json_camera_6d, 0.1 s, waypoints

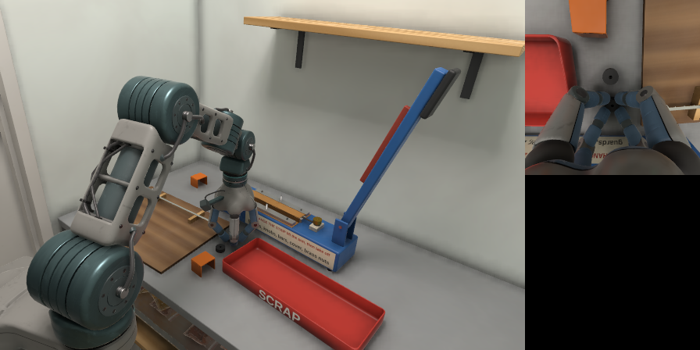R -76 160 950, -6 90 44, -8 -44 89, 18, tips 0 -19 156, 19 0 156, 0 19 157, -19 0 157. Base. Camera 587, 6 -90 -44
{"arm": {"position": [-0.076, 0.160, 0.950], "rotation": [-0.995, -0.015, -0.099, -0.082, -0.442, 0.893], "gripper": 0.018, "thumb": [0.000, -0.019, 0.156], "index": [0.019, 0.000, 0.156], "middle": [0.000, 0.019, 0.157], "ring": [-0.019, 0.000, 0.157]}, "base": [0.000, 0.000, 0.000]}

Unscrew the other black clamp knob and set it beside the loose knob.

{"arm": {"position": [-0.076, 0.160, 0.950], "rotation": [-0.994, -0.011, -0.108, -0.092, -0.443, 0.892], "gripper": 0.016, "thumb": [0.000, -0.018, 0.156], "index": [0.018, 0.000, 0.156], "middle": [0.000, 0.020, 0.157], "ring": [-0.020, 0.000, 0.157]}, "base": [0.000, 0.000, 0.000]}
